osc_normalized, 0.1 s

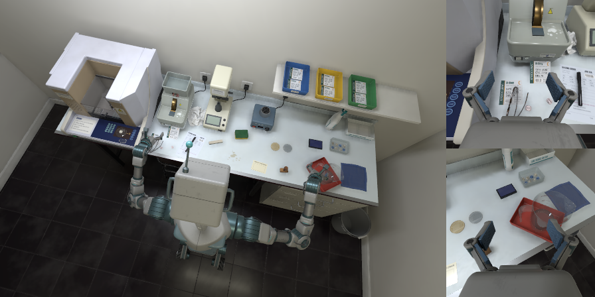R 475 -600 211, 73 -37 -57, -43 -90 4, 96. L 506 461 145, 88 0 -48, -1 -100 0, 96. Base. Camera -80 -56 1496, 39 4 -92, 22 -97 5

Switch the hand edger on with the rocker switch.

done
